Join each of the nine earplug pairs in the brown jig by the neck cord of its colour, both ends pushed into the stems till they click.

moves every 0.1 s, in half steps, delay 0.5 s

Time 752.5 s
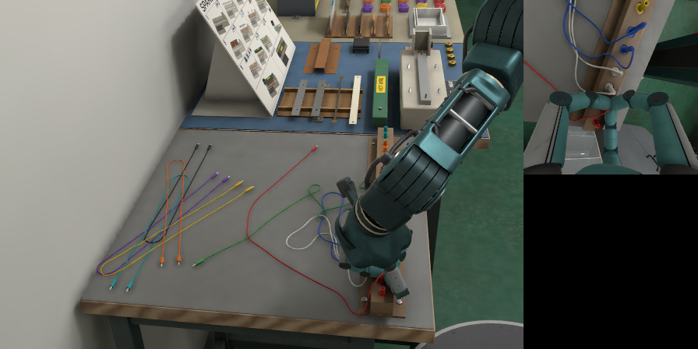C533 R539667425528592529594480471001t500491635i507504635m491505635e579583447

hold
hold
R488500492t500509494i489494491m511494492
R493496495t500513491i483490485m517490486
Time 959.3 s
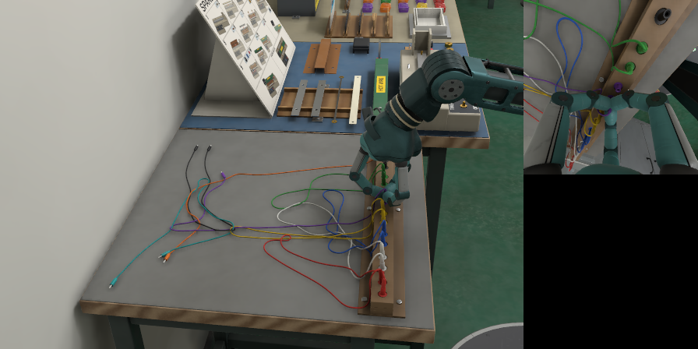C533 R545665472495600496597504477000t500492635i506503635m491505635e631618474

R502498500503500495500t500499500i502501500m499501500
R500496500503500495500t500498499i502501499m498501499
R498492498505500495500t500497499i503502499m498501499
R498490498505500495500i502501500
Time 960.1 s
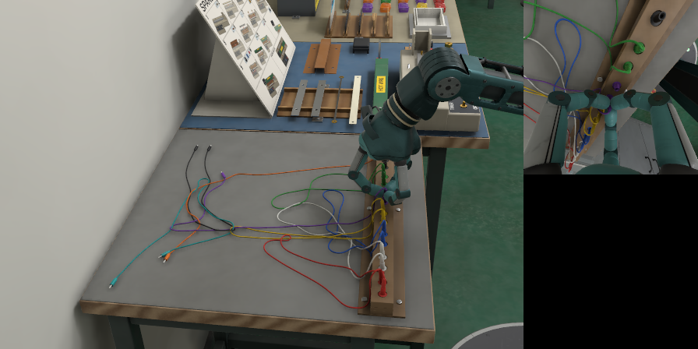C533 R546665472498600498597502476005t500489635i508504635m489506635e629618474

Rt500504501i497498501m503498501
Rt500504500i496498500m504498500
Rt500505500i496497500m505497500
Rt500499500i496498500m500500499
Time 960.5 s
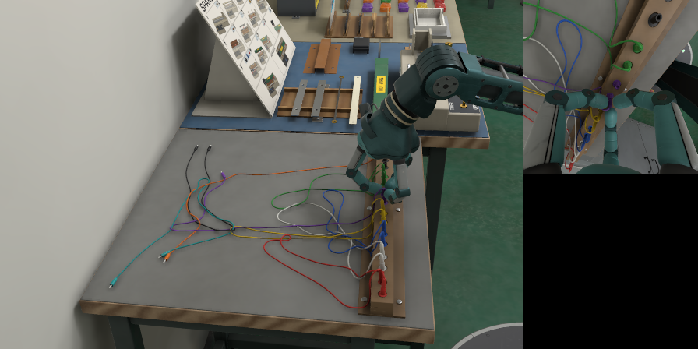C533 R546663472500600500597500476011t500487635i512507635m488507635e627618474

Rt500502498i497498498m504498497
Rt500507494i491495491m511494491
Rt500510492i488493488m514492488
R500502500t500510493i488493490m513492489
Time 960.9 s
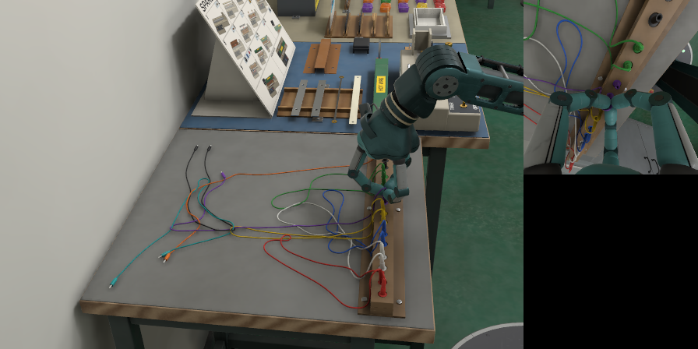C533 R545663472500600500597500476005t500490636i509505636m490506637e627618474

R502506500
R502510500
R504510499i488493489m514492489
R504512501t500511492i486492488m516491487
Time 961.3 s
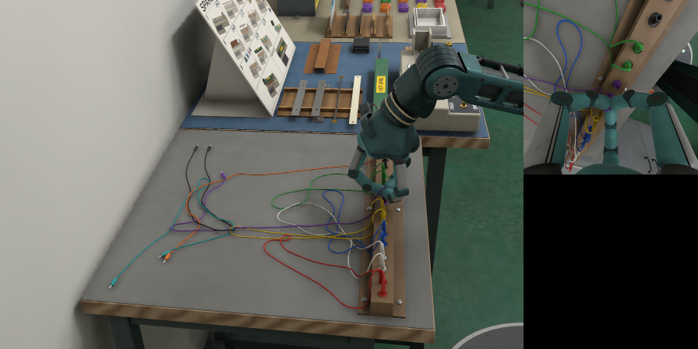C533 R545663472500600500597500476001t500491636i507504636m491505636e627618474

R504512501t500513491i485491486m517490485
R504514499t500513490i484491485m518490484
hold
hold
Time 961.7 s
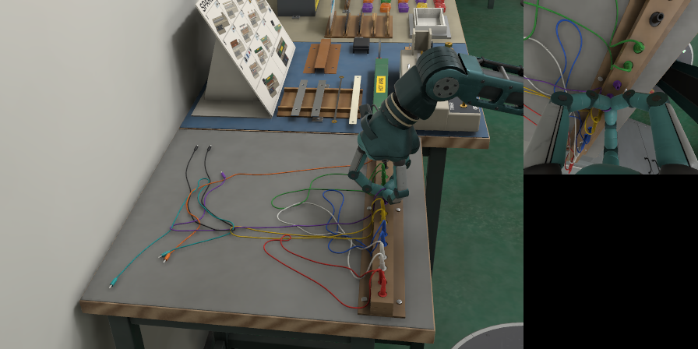C533 R546664472499600500597501476001t500492636i507504635m491505636e628618474

R502510502t500513491m518490485
R502506502t500507494i490494491m512493490
R502504502t500497499i501501498m501500497
R502502500t500490501i509505501m493504501
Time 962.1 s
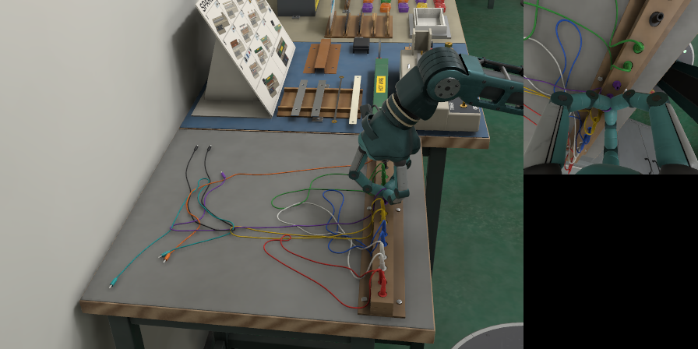C533 R546664472499600500597501476001t500492635i507504635m491505636e628618474

R502498500t500488502i511506502m491505502
R500492500i510506502m491505502
R500472502t500497501i504503501m496502501
R496454503
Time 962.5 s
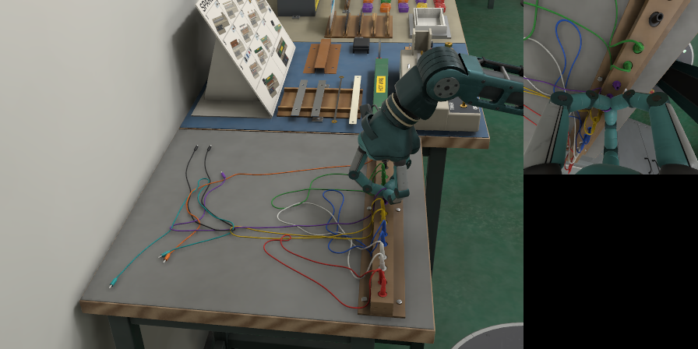C533 R546664472499600500597501476001t500491635i507504635m491505635e628618474

R473456496t500501500
R443470485500498500500t500505500i498499500m503498500
R412492468502496500500t500506500i496497500m505497500
R391512453502494498500
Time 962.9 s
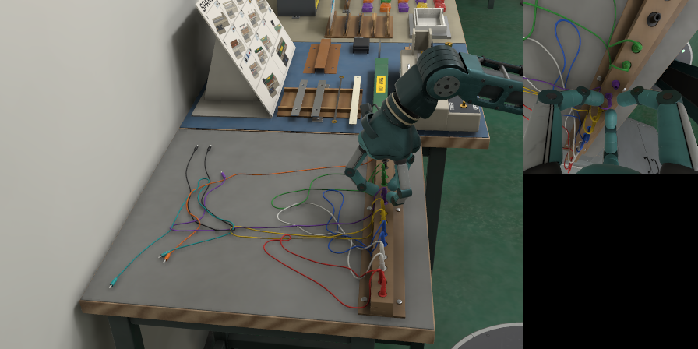C533 R546663472500600500597500476024t500480637i517510636m483510637e628618474

R382520446500494500500t500504500i496497500m505497500
R384520448498496502500t500504500i496497500m505497500
R393518451498496502500t500504500i496497500m505497500
R404516457t500505500i495497500m505497500
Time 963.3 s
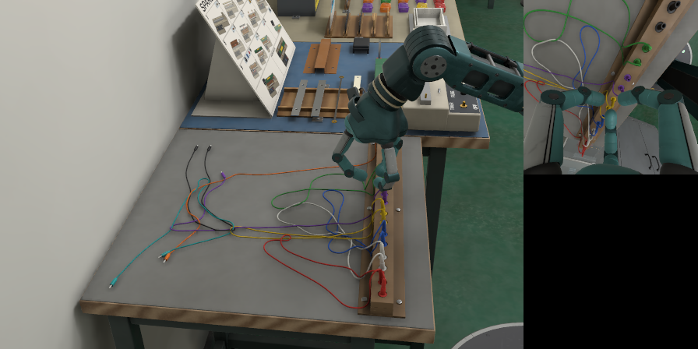C533 R538655470500600500597500477021t500483637i517510637m484509637e620618473

R428516467500498502500t500505500i495497500m505497500
R454516479500498502500t500505500i495497500
R480510491t500501499i499499499m502499499
R496504499t500504497i496498497m505497496
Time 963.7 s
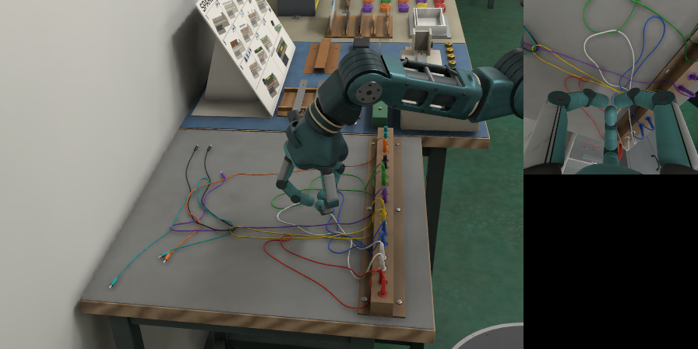C533 R512659459501600500598499481008t500488637i512507637m490506637e597612468

hold
hold
B504500500
B515500500
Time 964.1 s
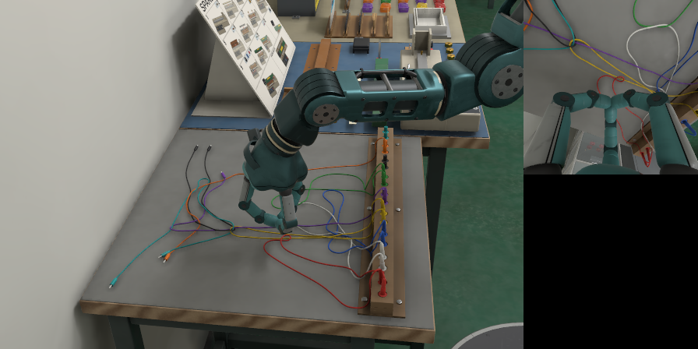C533 R499662453501600501599499483000t500492638i507504638m493504638e581604464

B531500500
B544500500
B552500500
B554500499
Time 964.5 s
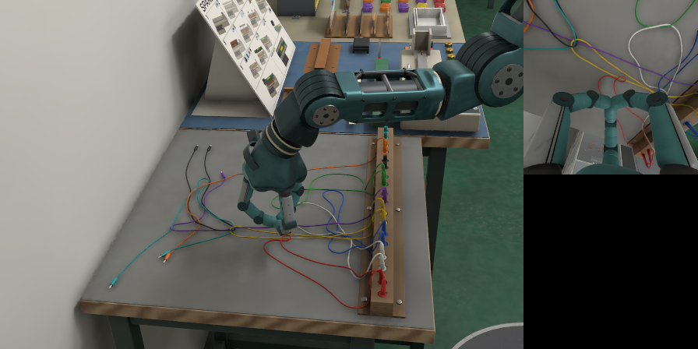C533 R499662453500600500599500483000t500492638i507504637m493504638e580604464

B550500499
B539500500
B525500500
B511500500
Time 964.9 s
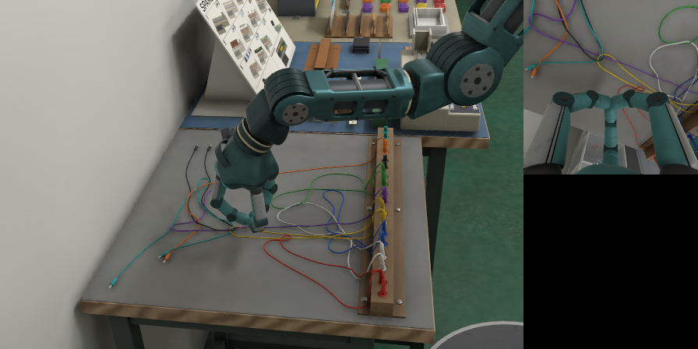C533 R485662455500600500599500483000t500492638i507504637m493504638e569604466

hold
hold
hold
hold
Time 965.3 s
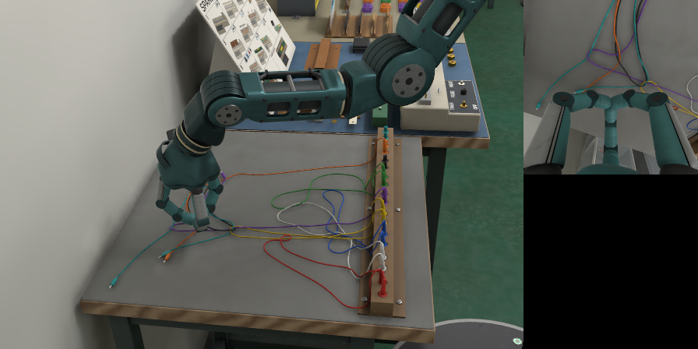C533 R465663459501600500598499483000t500492638i507504637m493504638e548604469

hold
hold
hold
R502500500
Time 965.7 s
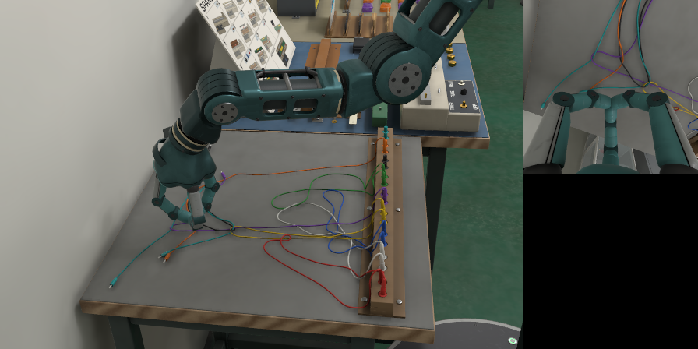C533 R464662459500600500598500483000t500492638i507504637m493504638e545604469

R502512498
R502524498
R502526498
R502522498
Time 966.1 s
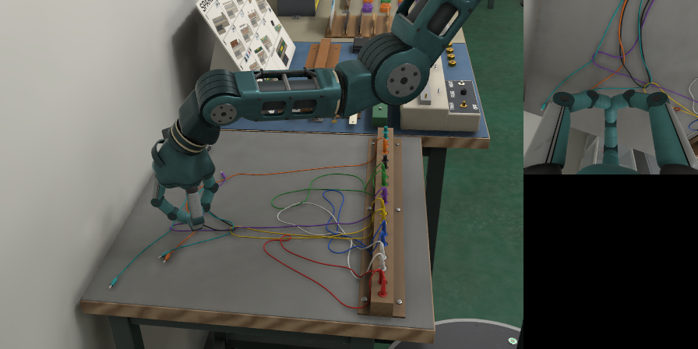C533 R463663459500600500598500483000t500492638i507504637m493504638e545604469

R502512498
hold
hold
R500500500498498500500
